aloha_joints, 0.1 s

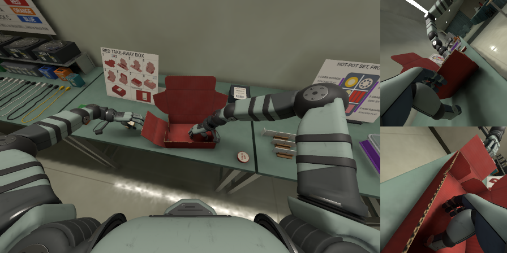R joints 112 20 41 99 14 -12 -85, 478 -47 838, 0 -11 -99, 22 97 -10, 67, tips 13 0 104, 17 80 105, 4 79 105, -11 79 102. L joints 96 57 54 69 4 -71 -118, 512 268 902, 3 -50 -87, -2 86 -50, 53, tips 13 -9 105, 18 -70 105, 3 -78 105, -10 -70 102. Torso joints 708. Base. Head 0 54. Camera 125 1 1432, 59 0 -81, 0 -100 0
[1.669, 0.991, 0.944, 1.212, 0.063, -1.235, -2.053, 0.65, 0.013, -0.009, 0.105, 0.018, -0.070, 0.105, 0.003, -0.078, 0.105, -0.010, -0.070, 0.102, 1.952, 0.353, 0.707, 1.735, 0.252, -0.207, -1.484, 0.83, 0.013, 0.000, 0.104, 0.017, 0.080, 0.105, 0.004, 0.079, 0.105, -0.011, 0.079, 0.102, 0.708, 0.000, 0.000, 0.000, 0.002, 0.942]

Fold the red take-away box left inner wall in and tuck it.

[1.718, 0.986, 0.953, 1.316, 0.080, -1.145, -2.010, 0.63, 0.013, -0.010, 0.105, 0.018, -0.071, 0.105, 0.004, -0.074, 0.105, -0.010, -0.070, 0.102, 1.935, 0.326, 0.698, 1.715, 0.272, -0.224, -1.479, 0.89, 0.013, 0.000, 0.104, 0.017, 0.078, 0.105, 0.005, 0.089, 0.106, -0.011, 0.079, 0.102, 0.707, 0.000, 0.000, 0.000, 0.001, 0.942]
